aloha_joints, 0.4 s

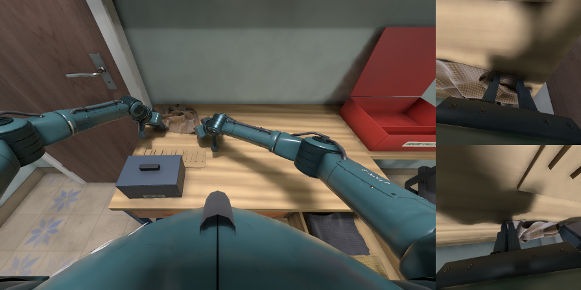R joints 62 5 -82 60 37 -41 39, 634 71 797, 61 36 -71, -51 86 0, 3. L joints 76 37 -98 59 79 -42 18, 667 284 797, 48 -9 -87, 19 98 0, 36. Torso joints 371. Base. Head 0 49. Camera 107 0 1296, 66 0 -75, 0 -100 0
[1.323, 0.643, -1.702, 1.038, 1.379, -0.739, 0.311, 0.33, 1.085, 0.084, -1.436, 1.041, 0.648, -0.724, 0.672, 0.02, 0.371, 0.000, 0.000, 0.000, -0.001, 0.851]

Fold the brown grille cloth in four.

[1.320, 0.658, -1.708, 1.065, 1.367, -0.739, 0.330, 0.33, 1.083, 0.137, -1.457, 1.105, 0.643, -0.728, 0.700, 0.06, 0.372, 0.000, 0.000, 0.000, 0.000, 0.850]
